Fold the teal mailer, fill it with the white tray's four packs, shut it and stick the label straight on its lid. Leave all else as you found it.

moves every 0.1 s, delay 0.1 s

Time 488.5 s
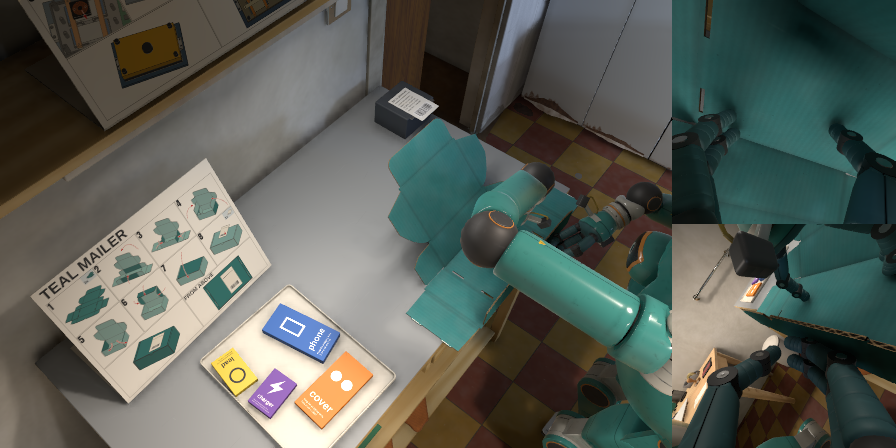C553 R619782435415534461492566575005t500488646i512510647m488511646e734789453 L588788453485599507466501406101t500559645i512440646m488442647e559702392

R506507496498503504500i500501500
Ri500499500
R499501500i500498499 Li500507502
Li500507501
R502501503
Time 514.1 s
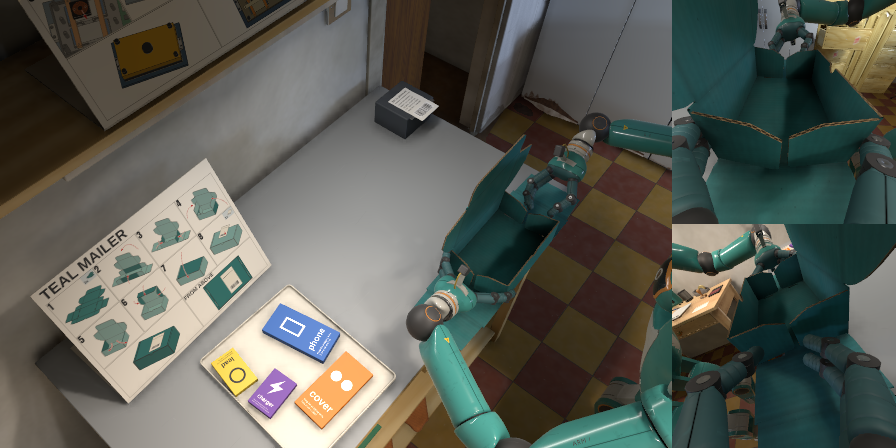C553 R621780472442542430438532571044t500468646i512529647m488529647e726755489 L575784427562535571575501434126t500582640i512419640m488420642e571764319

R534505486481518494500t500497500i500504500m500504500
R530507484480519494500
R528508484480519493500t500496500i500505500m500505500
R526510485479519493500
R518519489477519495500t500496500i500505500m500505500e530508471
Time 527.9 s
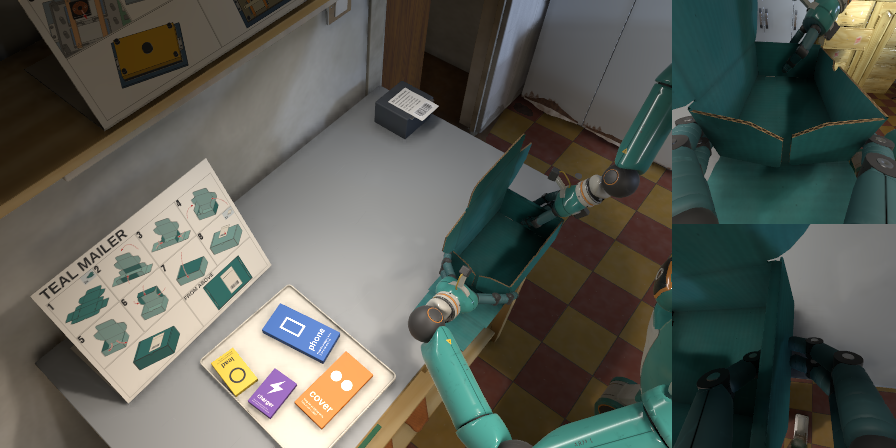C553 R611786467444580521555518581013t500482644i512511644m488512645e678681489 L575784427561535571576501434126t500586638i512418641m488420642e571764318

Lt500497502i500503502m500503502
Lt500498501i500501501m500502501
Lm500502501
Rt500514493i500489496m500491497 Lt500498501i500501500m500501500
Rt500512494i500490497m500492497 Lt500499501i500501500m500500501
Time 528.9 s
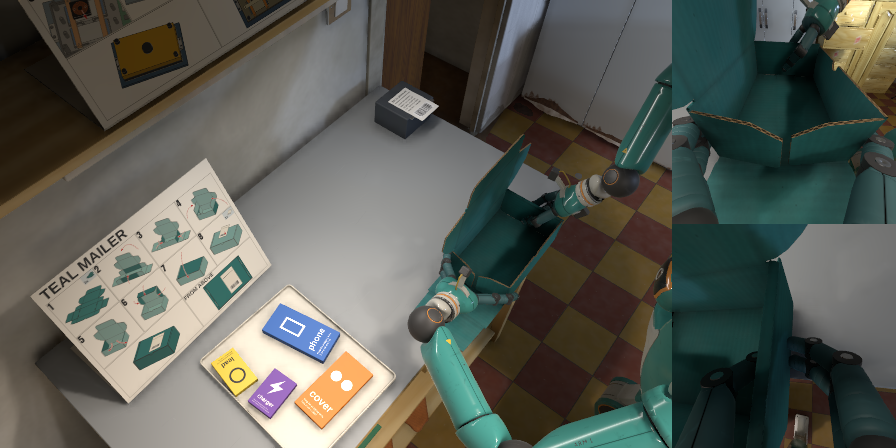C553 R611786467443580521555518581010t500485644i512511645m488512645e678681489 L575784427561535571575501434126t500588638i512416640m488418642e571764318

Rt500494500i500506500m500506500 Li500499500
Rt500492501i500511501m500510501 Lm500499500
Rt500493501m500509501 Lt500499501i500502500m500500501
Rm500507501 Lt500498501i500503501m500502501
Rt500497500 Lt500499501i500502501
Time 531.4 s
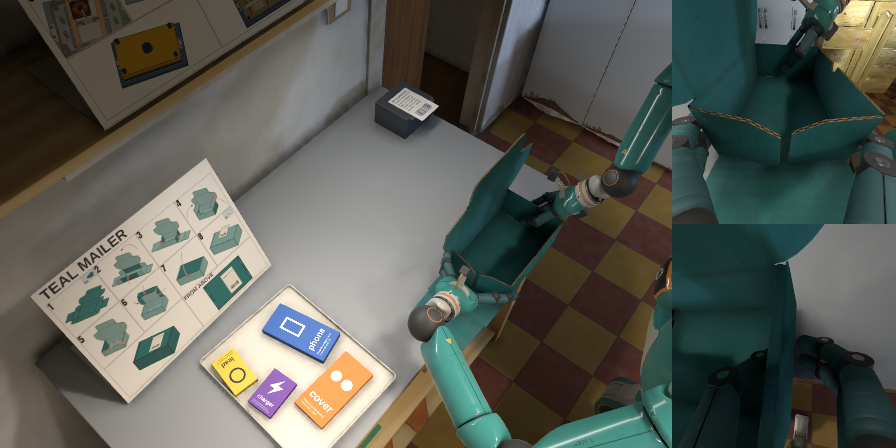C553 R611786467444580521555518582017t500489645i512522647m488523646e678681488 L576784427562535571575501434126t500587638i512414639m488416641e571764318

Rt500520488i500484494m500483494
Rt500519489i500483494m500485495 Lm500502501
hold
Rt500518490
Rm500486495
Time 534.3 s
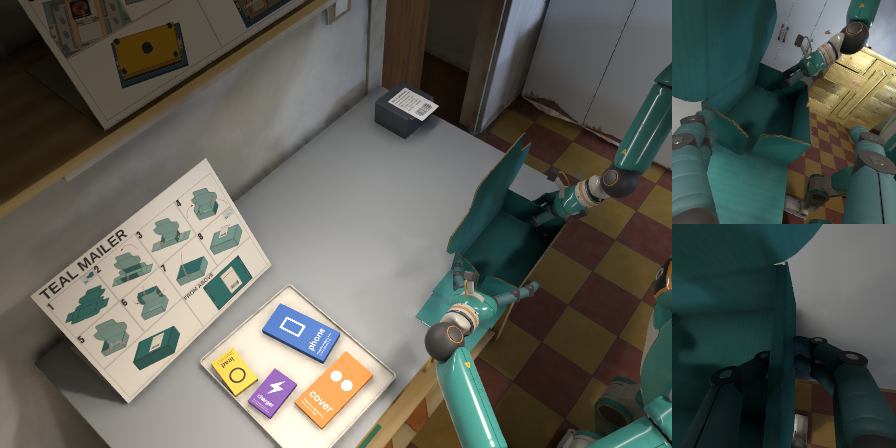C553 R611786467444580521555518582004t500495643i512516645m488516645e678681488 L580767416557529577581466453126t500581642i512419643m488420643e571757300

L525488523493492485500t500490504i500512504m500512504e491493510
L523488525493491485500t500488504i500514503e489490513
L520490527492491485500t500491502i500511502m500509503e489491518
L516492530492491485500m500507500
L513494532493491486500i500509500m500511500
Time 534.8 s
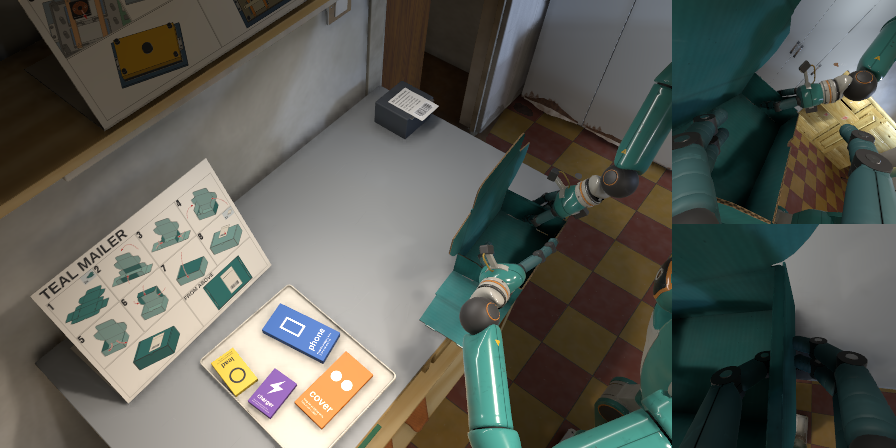C553 R611786467444580521555518582004t500495643i512516645m488517645e678681488 L593760430551525582574438473122t500571646i512432647m488430646e566753307

L512494533493491486500t500496500i500510500m500512500
L511494534492491485500t500491500i500509500m500512500
L511495534492491485500t500490500m500505500
L512495533492492485500t500491499i500509500m500505500
L512495533492492485500t500492499i500505500m500505500
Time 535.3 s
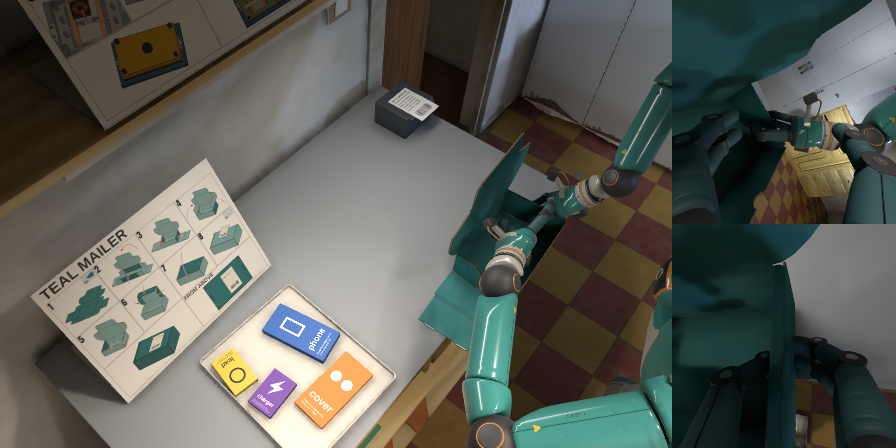C553 R611786467444580521555518582004t500495643i512516645m488517645e678681488 L599757448543524587556417495100t500561646i512443647m488445647e560746325

L512495534492491485500t500492500i500509500m500511500
L511494534492491486500t500492500i500505500m500505500
L510494533491490485500t500492500i500510500m500509500
L510495533491490485500t500492500i500505500m500505500
L508498534492491486500t500493500i500509500m500510500e519515535
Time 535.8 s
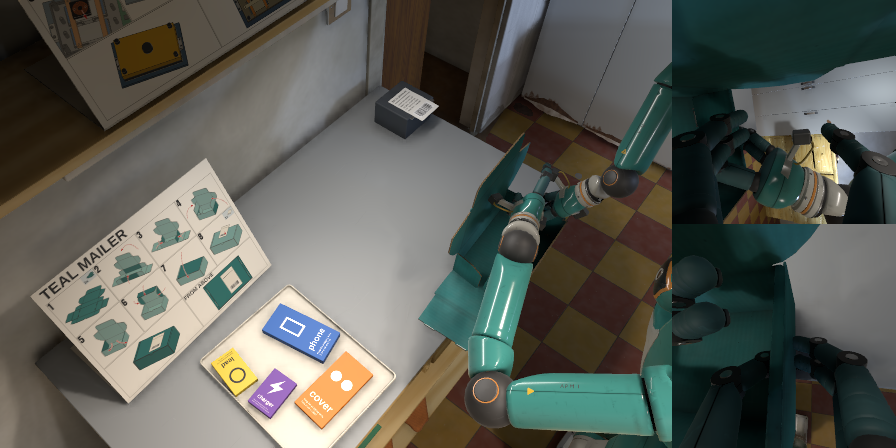C553 R611786467444580521555518582004t500495643i512516645m488517645e678681488 L605754467536526590530406515079t500549646i512454647m488454647e564751345

L503505535494492488500t500493500i500505500m500505500e517509532
L498512530495494491500t500493500i500505500m500505500
L498509516497497495500t500499500i500502500m500502500
Lt500492499i500508499m500509499
Lt500497500i500503500m500502500
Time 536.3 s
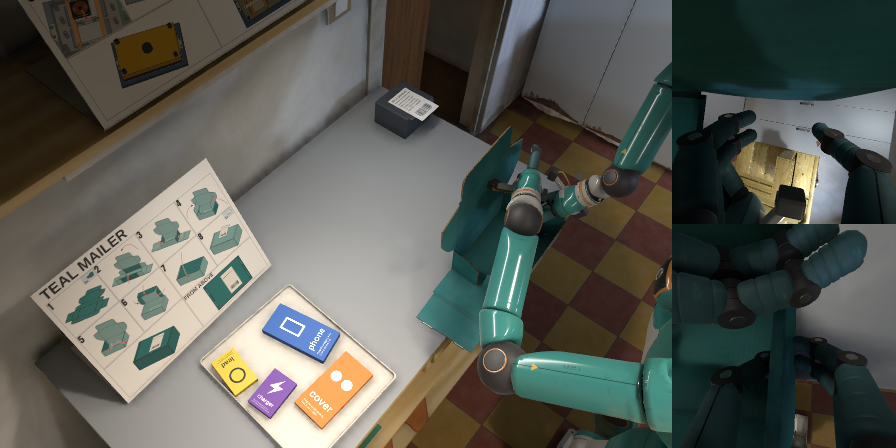C553 R611786467444580521555518581004t500495643i512516645m488517645e678681488 L607757483530529591509404528061t500540646i512462647m488462647e571756359

Lt500491499i500506499m500506499
Lt500500501i500499500m500498500
Lt500501500
hold
L500499499
hold
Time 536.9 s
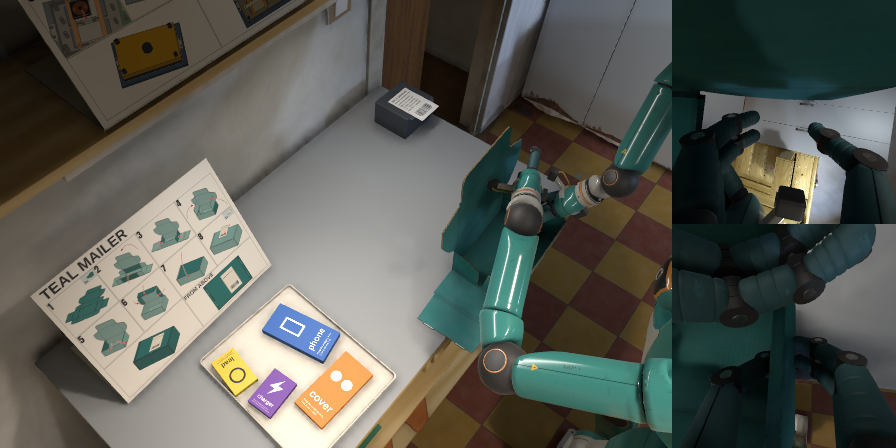C553 R611786467444580521555518581004t500495643i512516645m488517645e678681488 L606757483530529591509404528054t500536645i512465646m488465646e572756359

hold
L499508500500497500500
Rt500513493i500488495m500488496 L498515500500494500500
Rt500510495i500491496m500491497 L499515500500495500500
Rt500508497i500492497m500493498 L500512500
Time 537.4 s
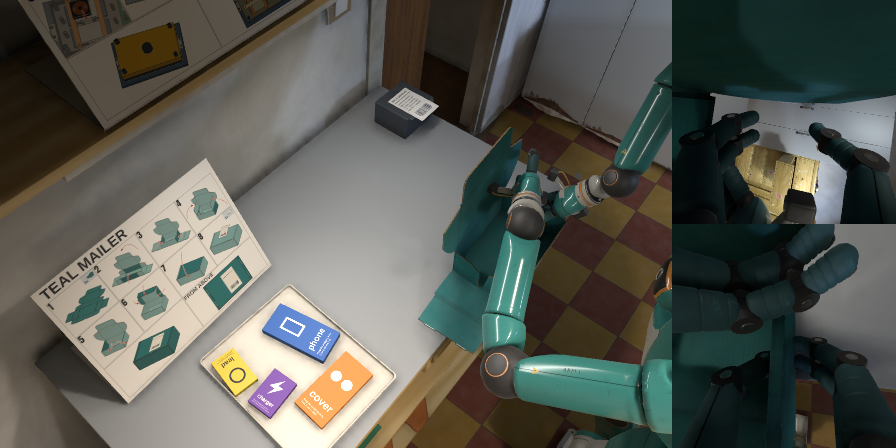C553 R611786467444580521555518581005t500495643i512516645m488517645e678681488 L606760483526530592508404528054t500536645i512465646m488465646e574760358

Rt500506497i500494497m500494498 L500512500
Rt500505498i500495498m500495499 L500516500
Li500495501m500497501
Rt500504498m500496499 Li500492501m500494501
Rt500505498m500494498 Li500490501m500491501
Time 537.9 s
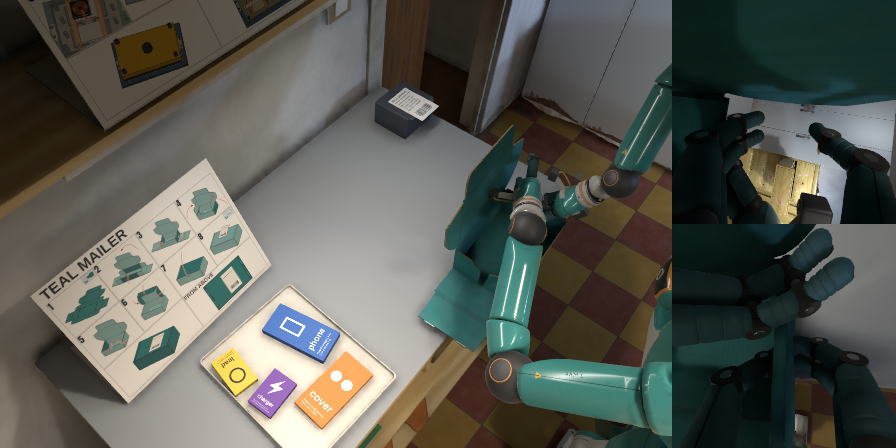C553 R611786467444580521555518581006t500494644i512517645m488517646e678681488 L606763482524529592508404528048t500536645i512471646m488471646e576762358

Li500488500m500490500
Rm500495498 L499512501i500487500m500489500
Ri500495499m500495499 Li500486500m500489500
Rt500504498 Li500485500m500488500
L499514501i500485500
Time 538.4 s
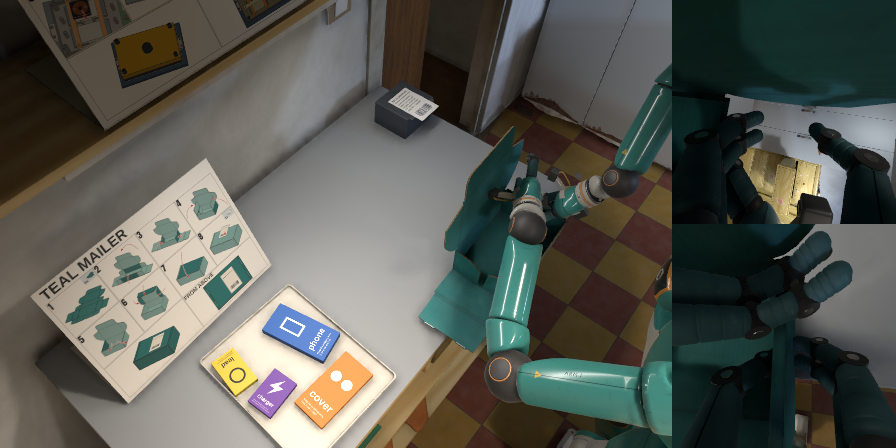C553 R611786467444580521555518581006t500494644i512517645m488517645e678681488 L606763482524530592508405529050t500536645i512470646m488468647e575762358

L499516501i500484500m500488500
Rt500505498i500494498m500494498 L499517501
Rt500504498m500495498 Li500483500m500488499
Rt500502499i500498499m500498499 Lm500487499
Rt500499500i500501500m500501500 Li500482500
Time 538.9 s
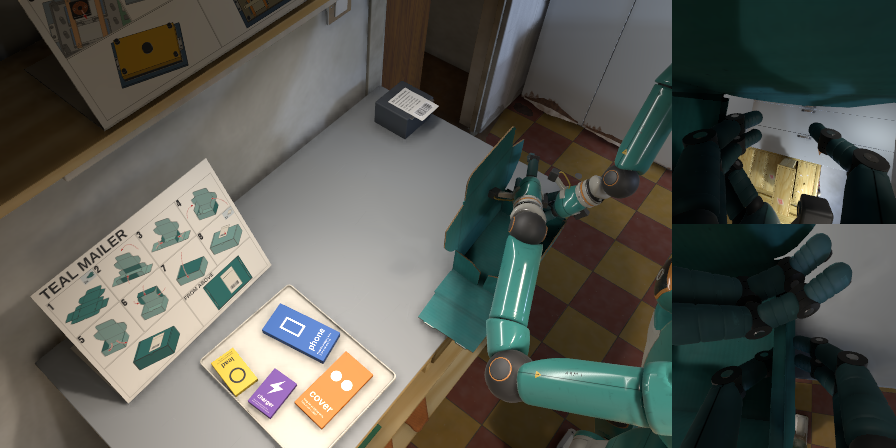C553 R611786467444580521555518581007t500494644i512517646m488518646e678681488 L606763483524530592508405529051t500536645i512469646m488467647e575762358

Rt500498500i500502500m500502500 Li500481500m500486500
Rt500498500 Li500481500m500485500
Li500481499
Rt500497501i500499500m500500501 Li500480499
Ri500496500m500497500 Lm500485499
Rm500496500 Li500480499
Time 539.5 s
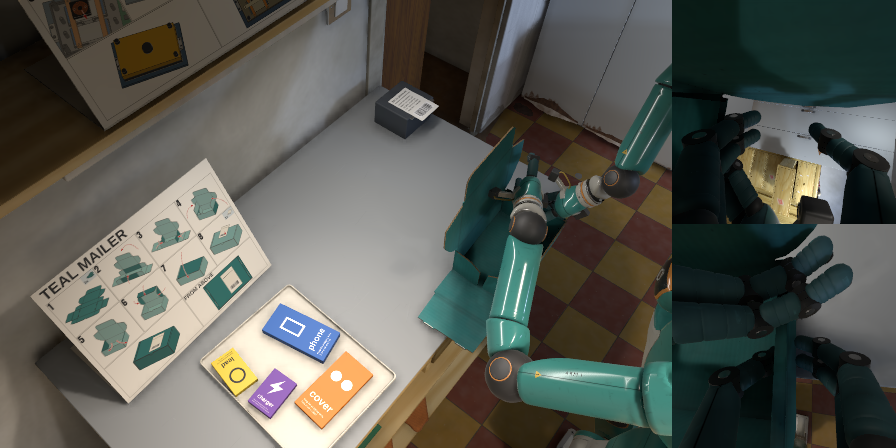C553 R611786467443580521555518582012t500491645i512519646m488520646e678681488 L606762483524530592508405529053t500536645i512467647m488466647e575762358

Ri500501500m500495500
Rt500501500i500499500m500499500 Li500480499
Rt500505498i500497499m500497499
Rt500508497i500494498m500495498
Rt500507497i500494498
Rt500506498i500494498m500494498
Ri500494498m500494498 Li500480498
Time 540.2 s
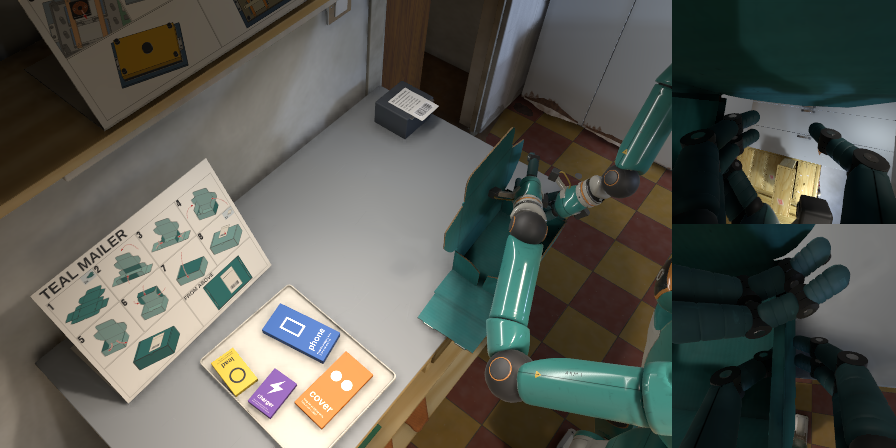C553 R612786467444580521555518581007t500493644i512517646m488518646e678681488 L606762483524530592508405529054t500536645i512465647m488465647e575762358

hold
Rm500493498
Ri500493498
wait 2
Rt500507497i500492498m500492498 L498496496i500480499
Rt500512494i500488496m500488496 L498476489501499498500t500501500i500479498m500487499
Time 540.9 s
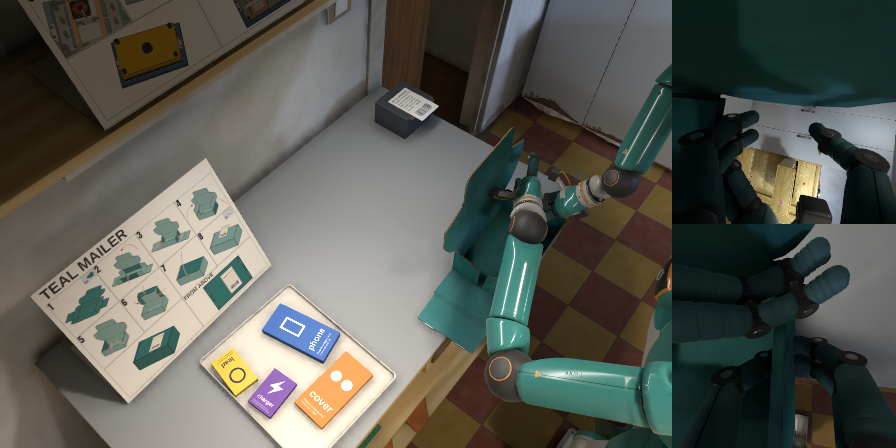C553 R611786467444580521555518582006t500493644i512516646m488517646e678681488 L606762482524530592508405529056t500536645i512464647m488463647e575761358

Rt500514493 L496470473505498498500i500484499m500495500e493502478
Rt500510495i500492497m500491497 L494478455506496499500i500497500e493509460
Rt500503498i500498499m500497499 L492489447505495500500t500492499i500512501m500509500e498515451
Rt500499500i500501500m500501500 L492493445505496500500t500502500i500510501m500506500e501515447
Rt500498500i500502500m500502500 L492494446505496499500i500513500m500505500e503512445
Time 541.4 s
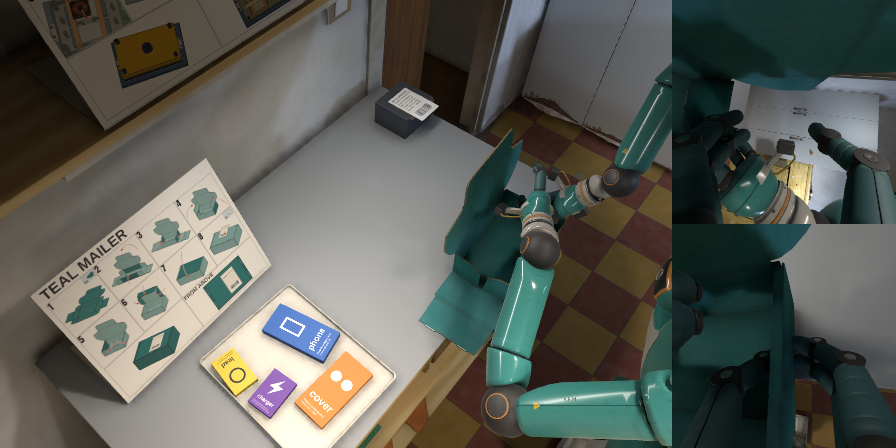C553 R611785467443580521555518582006t500493644i512516646m488517646e678681488 L603751462518524595506403523063t500534645i512451646m488456646e572765344

Rt500499500i500501500m500501500 L492495446504495499500t500507500i500507500m500503500e505509443
Rt500499500i500502500m500501500 L492495445504495500500t500504500
R500500499499500500500t500497500i500504500m500504500 L492498445505496500500t500503500i500501500m500501500
R500498500t500486500i500507500m500507500 L491508447505496499500
R500495500t500490500i500503500m500504500 L491518450505495499500t500502500i500499500m500499500
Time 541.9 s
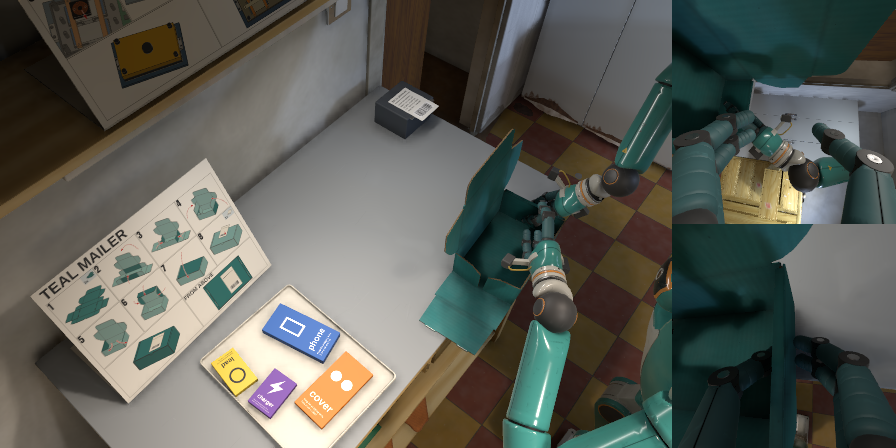C553 R611785467443580520555519581013t500489645i512519646m488520646e678681488 L599748432510516598504401515063t500540645i512460646m488460646e576768311

R500490499t500488500i500506500m500506500 L491526452504495500500e540500433
R500485500i500503500 L490530453504495500500t500502500i500498500m500498500e540491436
R500481501501499499500t500493500i500504500m500504500 L491531454505496500500e535479440
R501479502t500494500i500504500 L491532454505496500500t500502500i500498500m500498500
R500477502501499499500t500494500i500505500m500503500 L490532454504495500500
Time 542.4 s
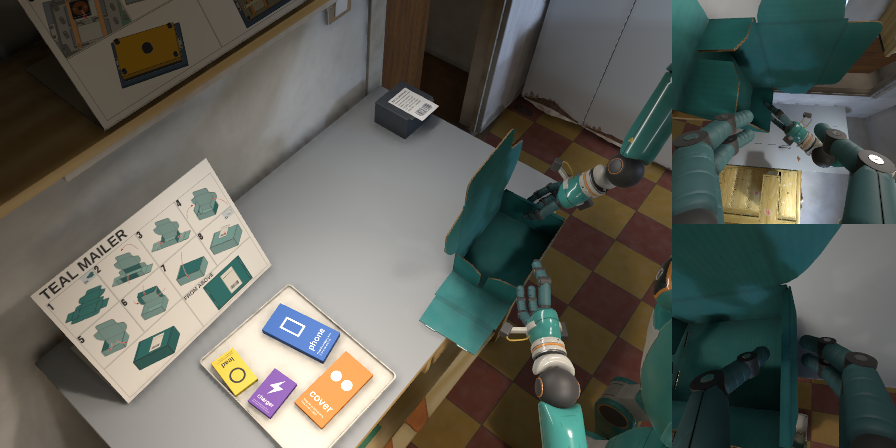C553 R611777467443580520554518582035t500474645i512525646m488527647e681674486 L594762405502507600502400507067t500543645i512458646m488459646e595764275

R499478502502498498500t500495500m500503500e507480490 L491530457504495500500
R496479500503499497500t500495500i500505500m500504500e502479487 L495518474
R492482496503500496500t500495500i500504500m500504500e490476478 L499506492
R482489486505502493500t500495500i500505500m500505500
R473495476508504490500i500504500m500504500
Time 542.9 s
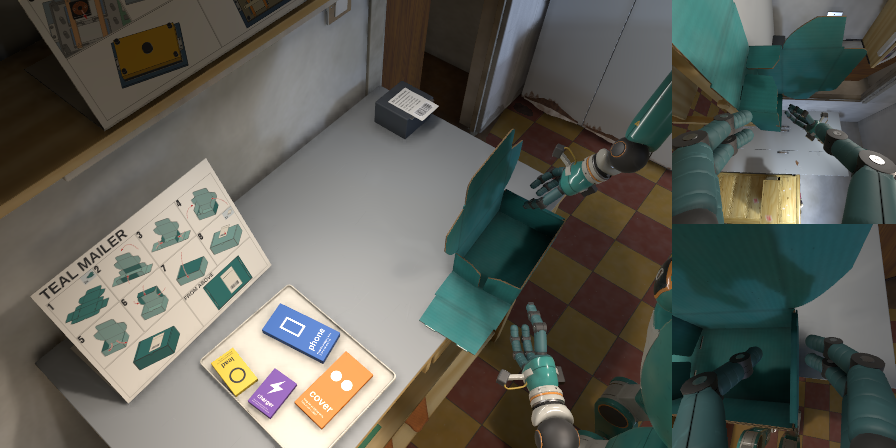C553 R609766467447582524554511583048t500467645i512532646m488532647e682661479 L591772391496503600502400503069t500544645i512457646m488458646e601749261

R468502471509506489500t500495500i500505500m500505500e444492446
R470509472508506489500m500504500e451508458
R483530482505504493500
R495547494
R499547500500500500500
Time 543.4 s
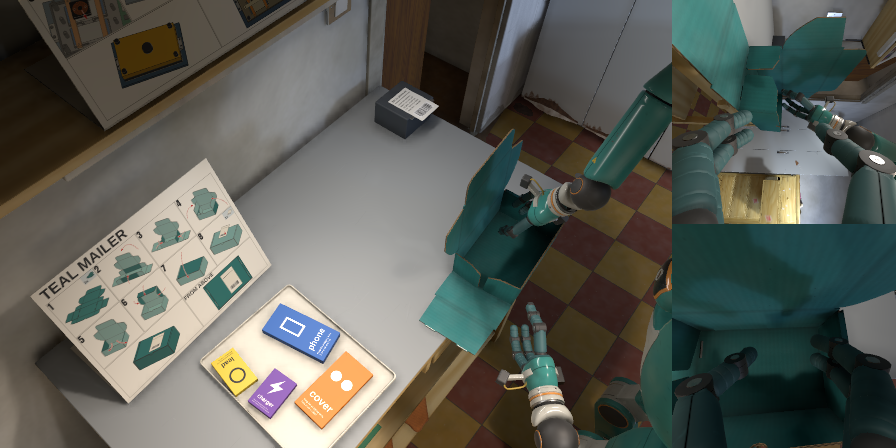C553 R596774455464585538561490579059t500461645i512537646m488537647e656661455 L591772391496503600502400503069t500544645i512457646m488458646e601750261

R500538500
R501529499
R500521500
R500512501
Rt500498501
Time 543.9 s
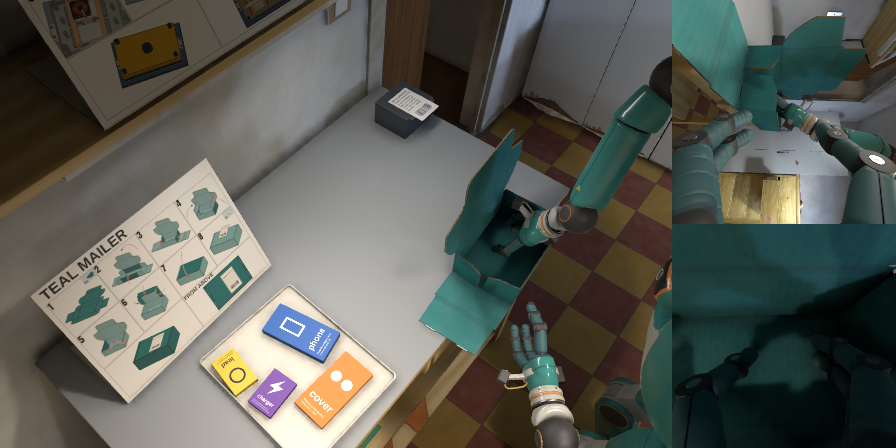C553 R595789454463584538561491579058t500463644i512537646m488538646e647675457 L591772391496503600502400503069t500544645i512457646m488458646e601749261

Rt500498502
Rt500497502
Rm500499501
Rt500496502
L498500502
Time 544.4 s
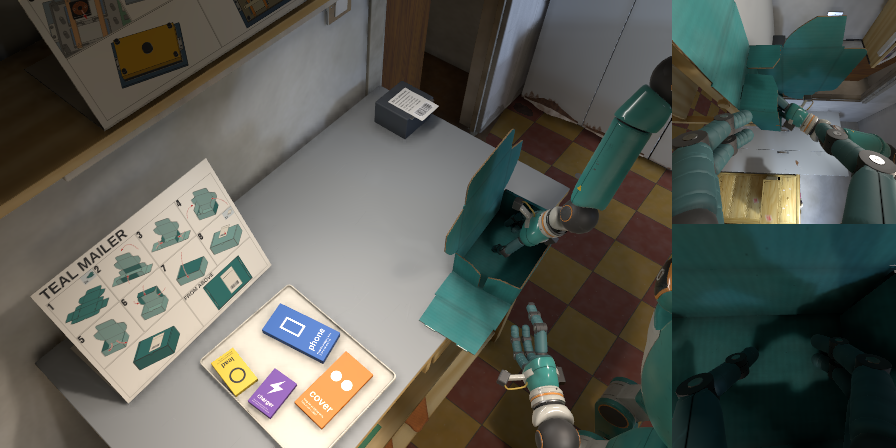C553 R595789454462584538560492579058t500463645i512537646m488539646e647675458 L591772391496503600502400503069t500544645i512457646m488458646e601750261

Rt500495502 L498500503
Rm500498501
Rt500494502
hold
Rm500498501 L498500501
Rt500493501 L499512501
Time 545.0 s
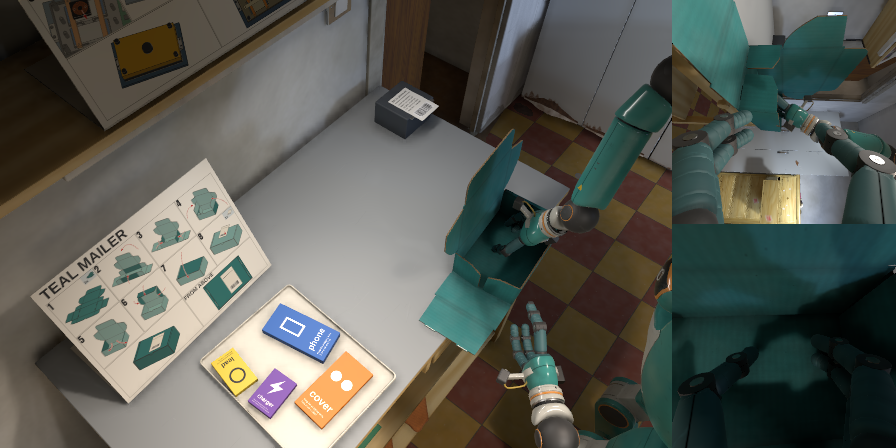C553 R595788454462584537560492579058t500463646i512537646m488538647e647675458 L591772391496503600502400503069t500544645i512457646m488458646e601750262

L500533503500499499500
L501546504
Rt500493501 L501551503500499500500e497519515
L502551504e494518517
Rt500493501 L503551506e495521520
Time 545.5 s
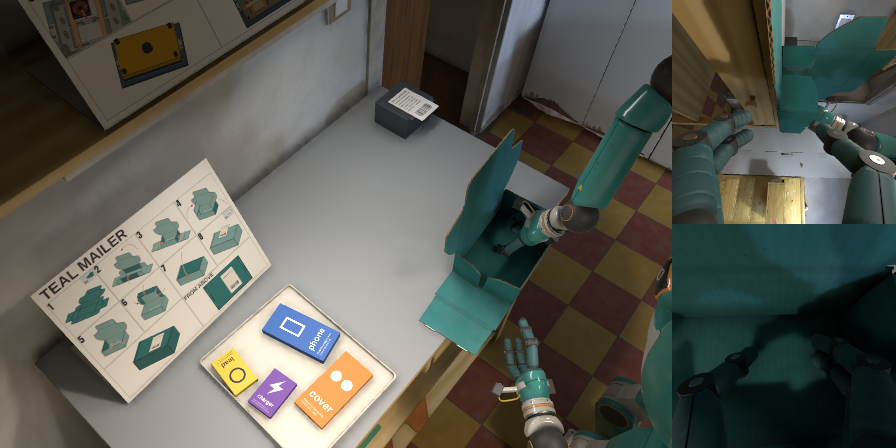C553 R596788454462584538560492579058t500462646i512537646m488537647e647675458 L592793392494502600502400502069t500544645i512457646m488458646e600757267

L499543510e496521521
Rt500492501 L490528516e493517521
Rm500500501 L483515519e489511519
L479506518e487505517
L476501517e486502516
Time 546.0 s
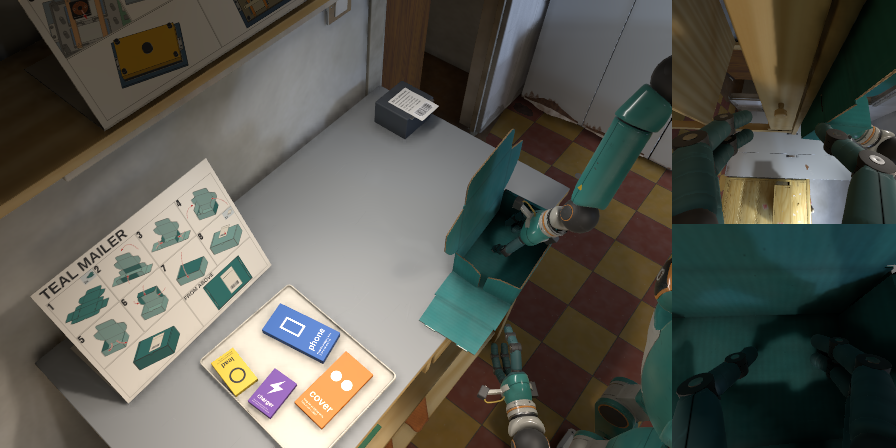C553 R596788455462584538560492579058t500462646i512537646m488537647e647675458 L588810399494502600502400502069t500544645i512457646m488458646e596767278

L477500517e485501516
Rt500492501 L483501514
L491500507
L496500502
Rm500501500
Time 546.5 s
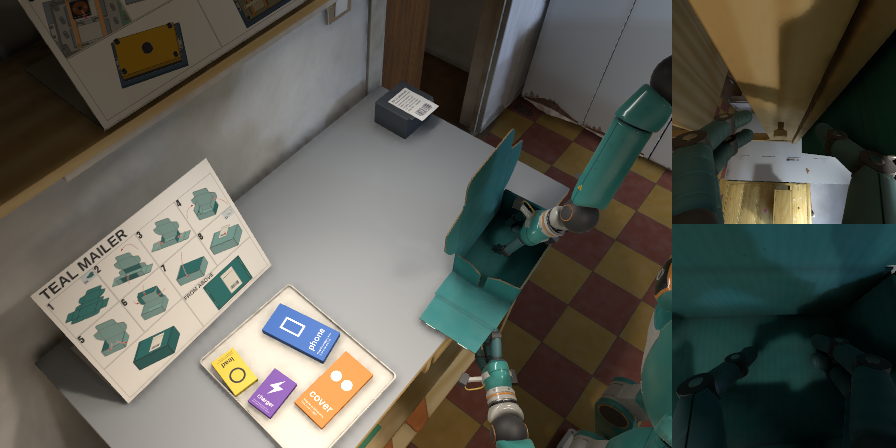C553 R596788455462584538561492579058t500462646i512537646m488537647e647675458 L579809405494503600502400503069t500544645i512457646m488458646e590768285

hold
Rt500491500
Rt500491501 Lt500501501
Rm500501501 L500502500
Rt500491501m500502501
hold
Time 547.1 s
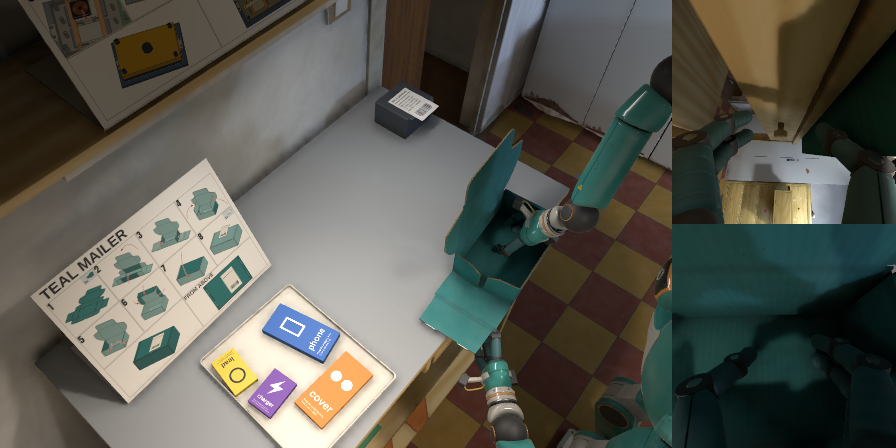C553 R596789455462584538560492579059t500461645i512537646m488537646e647675458 L579810405494503600502400503070t500544646i512457646m488458646e590768285

hold
L497492498498500501500
L495483496495500503500
Rm500503501 L495479496494501505500t500500499
L496479497493501505500i500501500
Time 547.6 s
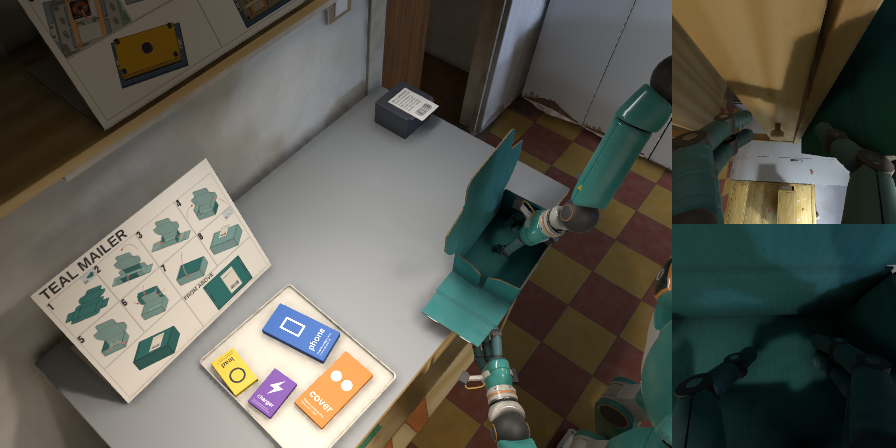C553 R596789455462584538561492579059t500461645i512537646m488537646e647675458 L578805404494507600505400508069t500544646i512457646m488458646e590765282

L496478498491502506500t500500499i500500501
L497479499490503506500t500499500i500501501m500501501
Rt500492501 L498478501490504506500t500496500i500504500m500504500
L499477503490504506500t500499500
Rm500504502 L500478504491504505500t500498500i500502500
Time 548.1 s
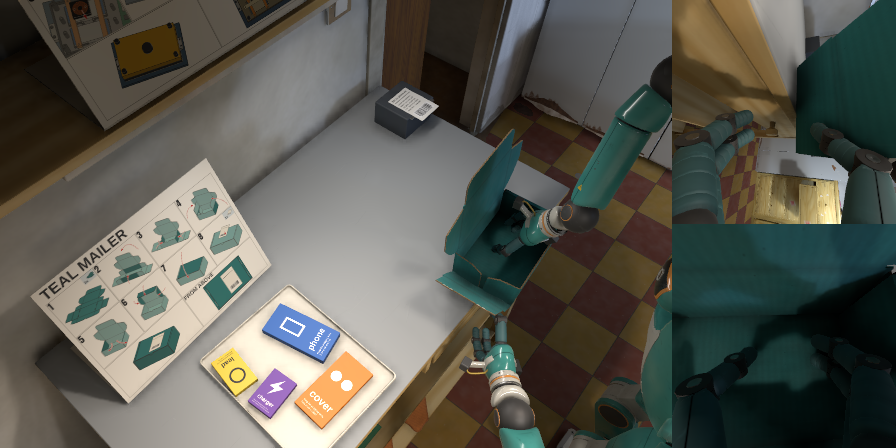C553 R596789455462584538561492579059t500461645i512537646m488537646e647675458 L578793403498524597518405524061t500537645i512459647m488460647e586755276

Rt500492502 L501479505491505505500t500503501i500502500
L501479505491504505500t500504501i500501500
L501479504492503504500t500506501e485479505
L501482503493502503500t500506501e486481505
L500483504494502503500e489487505
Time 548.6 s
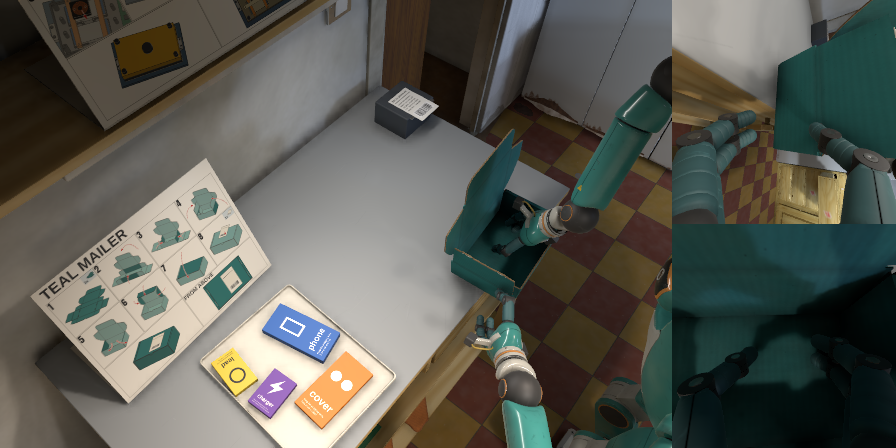C553 R596788454462584538561492579058t500462646i512537646m488537647e647675458 L579781404501540592528412538059t500537645i512462647m488461646e579745277

L500484505495501502500t500505500e491491506
Rm500504500 L500484506496501502500t500503500i500501500m500501500
L500485507496501502500
L500486509496501502500m500500501
Rt500491500 L499486512497501502500t500496499i500503500m500503500
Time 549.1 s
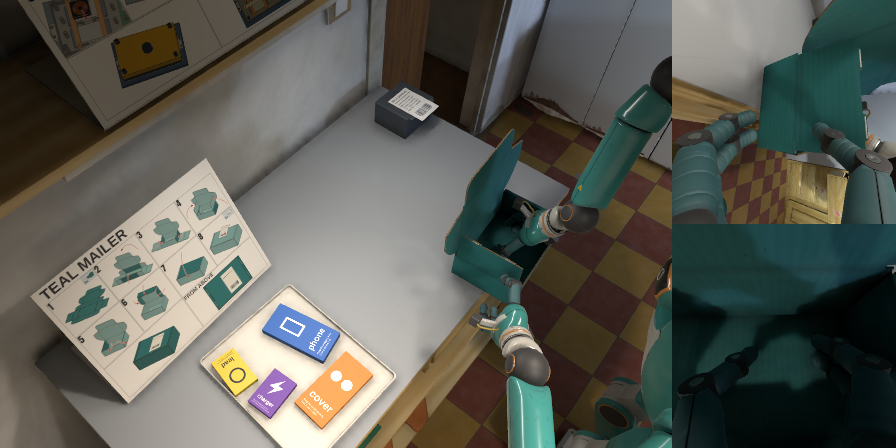C553 R596788454462584538561492579058t500462646i512537646m488538647e647675458 L579773407501548588533417545061t500540646i512462647m488462646e574739281

L500488512497501501500t500492499i500505500m500505500
L500494508t500489498i500508499m500508499
Rm500504501 L499499503t500502500i500499500m500499500
Lt500506501
Lt500508501
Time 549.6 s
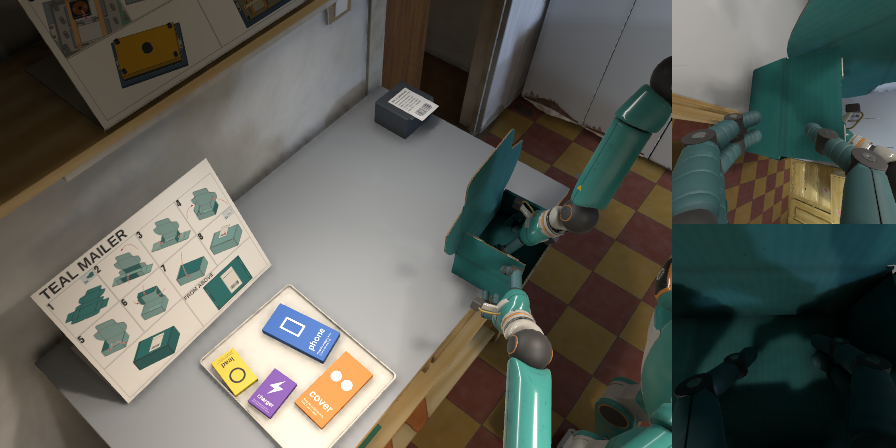C553 R595789455462584538561492579059t500462645i512537646m488538646e647675458 L579768410501551586535419547050t500533644i512467646m488466646e570739286

Rm500505501 Lt500506501
Lt500505501
L500500505501501499500t500506501i500497500m500497500
L502500513503501498500t500506500
Rt500492501 L504499520504500497500t500507500i500495500m500496500
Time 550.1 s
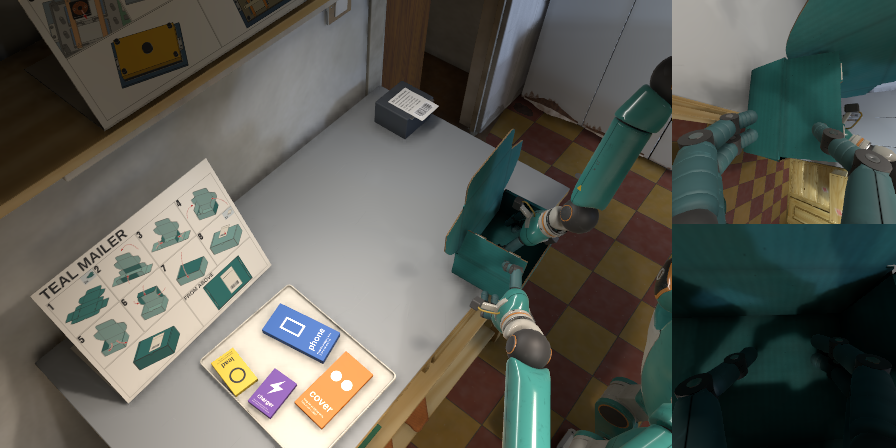C553 R595789455462584538561492579059t500462645i512537646m488538646e647675458 L580768411502550587534418546061t500541646i512462647m488462646e570739286

Rt500492502 L505499522504500496500t500506500m500497500
L504500520501500499500
L501503517494499505500i500499500
L499505515488498510500t500501500e487503532
Rm500504501 L499505514486498511500t500498500i500503500m500504500
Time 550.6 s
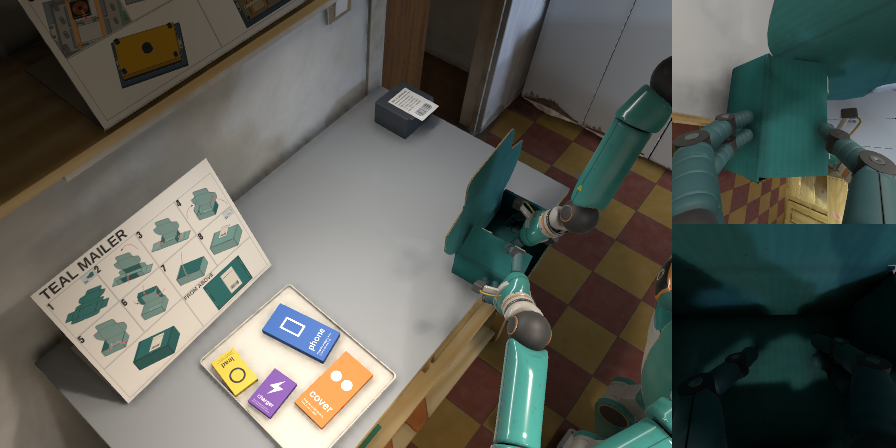C553 R595789454462584538561492579058t500463645i512537646m488538646e647675458 L582768421501551586536420548073t500547646i512459647m488457646e568748296

L499506513486499512500t500494500i500505500m500507500
Rt500490501 L499507511486499512500
L498508511487499512500
L497510511487498512500
L497511510486498512500
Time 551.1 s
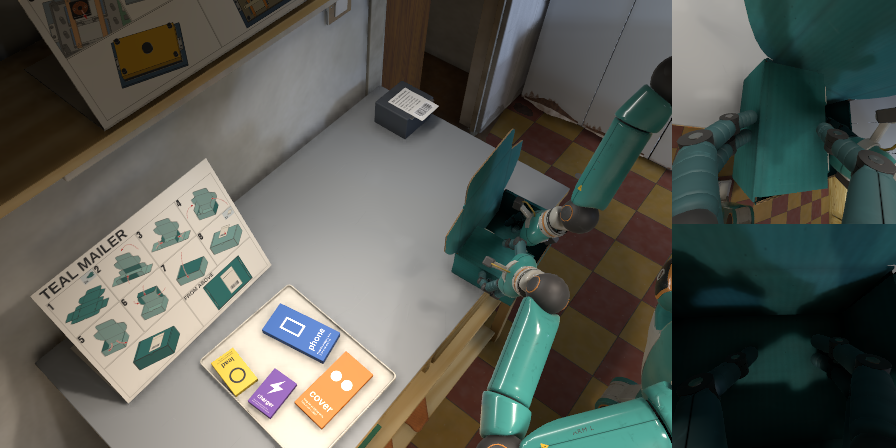C553 R595789454462584538561492579058t500462645i512537646m488538647e647675458 L581771425485570570550444566068t500545646i512463647m488457646e561747316

L497512509486499512500
L497512508487499511500
L497513506488499511500t500496499i500502499
L497513505489499510500t500493499i500506499m500509500
L497513504490499509500t500492499m500510500
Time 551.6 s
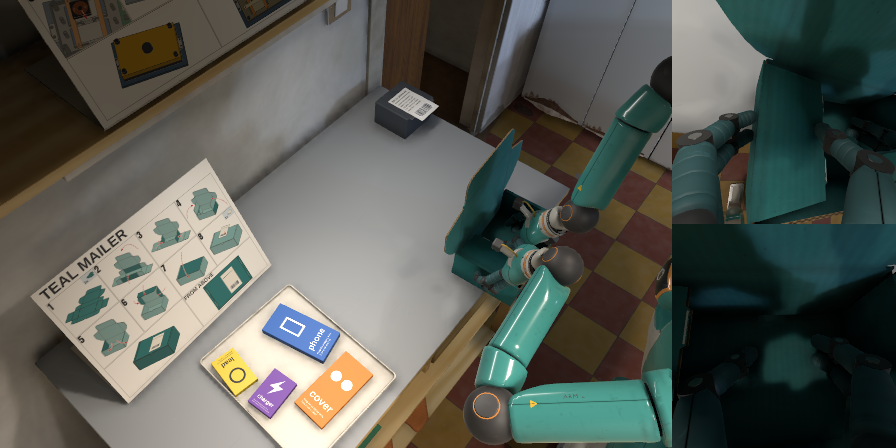C553 R595789455462584538561492579058t500462645i512537646m488538647e647675458 L580777428468579552558474577064t500543645i512463646m488459646e560746335

L497514502490500507500t500491500i500508500m500511500
L496514502492500505500t500490499i500509499m500511499
L497514500494500504500t500490499i500510499m500511499
L497514499495500504500t500490499i500511499m500512499
L497514499495500504500t500490499i500512499m500512499
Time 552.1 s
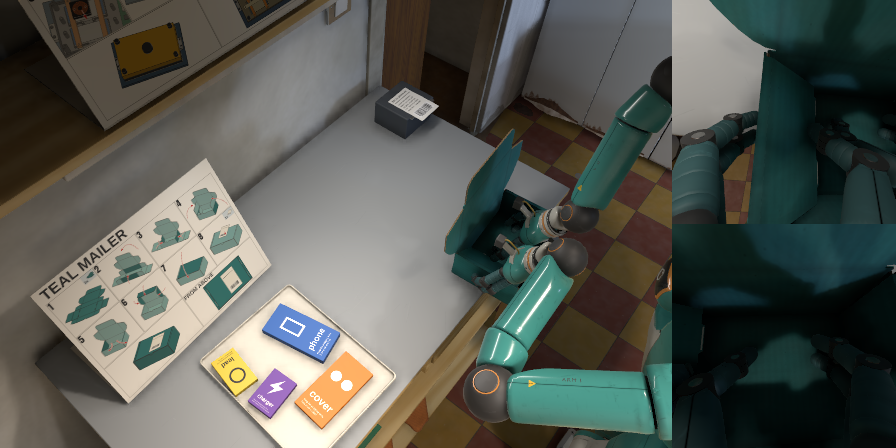C553 R595788455462584538561492579058t500462645i512537646m488538647e647675458 L579782427458582540560492580048t500533645i512468646m488467646e561745344

Rm500505501 L497514500495500503500t500489498i500512498m500512498
L498512500496500502500t500489498i500513498m500513498
Lt500490498i500514498m500513498
Lt500491498i500515497m500514497
L499504501501501498500t500491498i500516497m500514497
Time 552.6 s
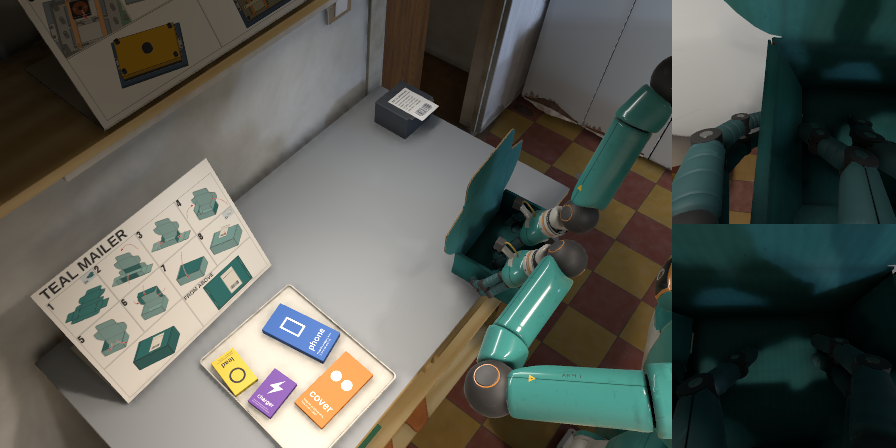C553 R595789454462584538561492579058t500462645i512537646m488538647e647675458 L577786426453581535560500580029t500522643i512476645m488476645e562746346

L499503500502502497500t500492498m500514497
Rt500490501 L499502500502503497500t500493497i500515496m500513497
L500502501503503497500t500493497m500512497
L499501500503503497500t500491497
L499500500504503497500t500486495i500516495m500514496
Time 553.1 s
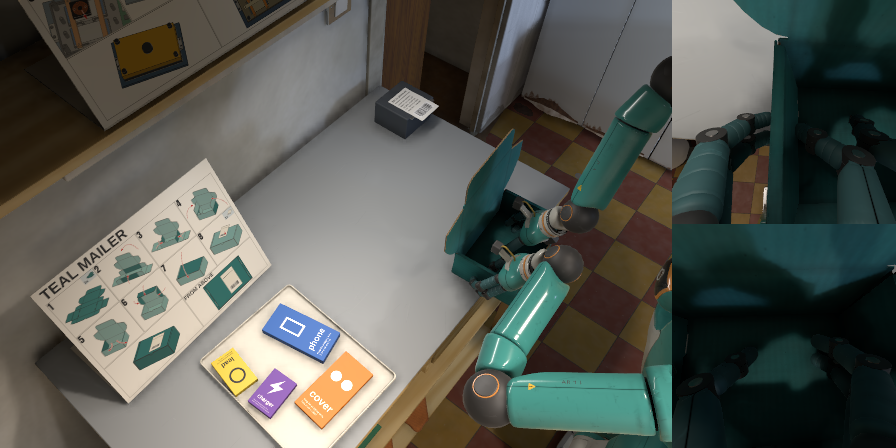C553 R595789454462584538561492579058t500462645i512537646m488538647e647675458 L577786425457582539562495578021t500520643i512481645m488481645e561745342

L499500500504503496500t500485495i500516495m500514496
L499499500504504496500t500484494i500516495m500515496
Rm500505501 L498499500504504496500t500483493i500517494
L498498499504504497500t500481492i500517494m500516495
L498498499505504497500t500480491i500517494
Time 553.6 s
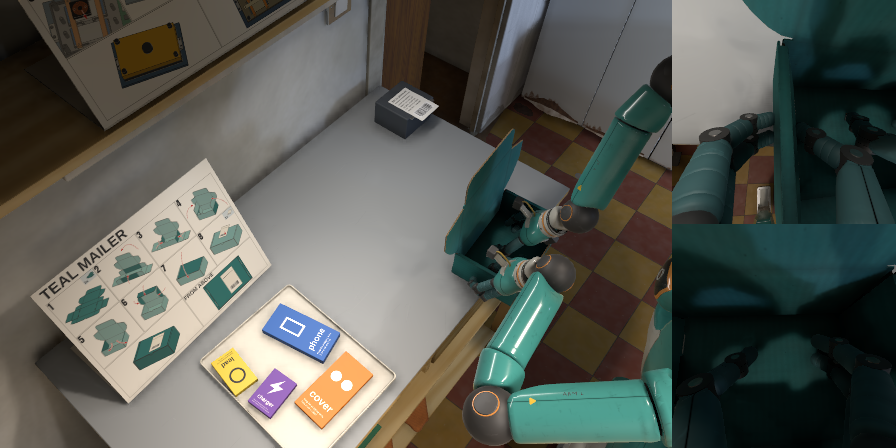C553 R595789455462584538561492579058t500462645i512537646m488538647e647675458 L576785424464581546566487574018t500519644i512484645m488484645e559745334

L498497500504504497500t500479491i500517494m500516495
Li500517494m500516494
Lt500482492i500517494m500516494
Lt500487494i500519493m500517493
hold
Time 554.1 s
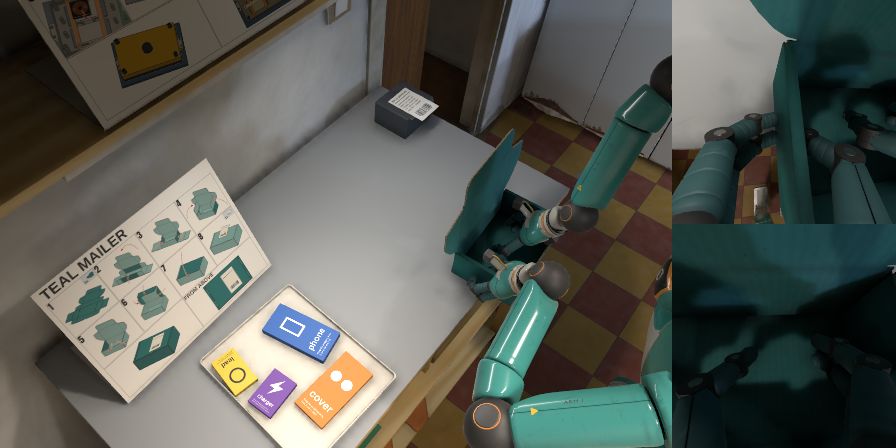C553 R595788455462584538561492579058t500462645i512537646m488538647e647675458 L575785424468580550568483571005t500510642i512488645m488488645e559744329

Lt500486493i500519492
hold
hold
R501488501
R502464501
R500446500t500499500m500499500 Lt500487493i500515493m500514494
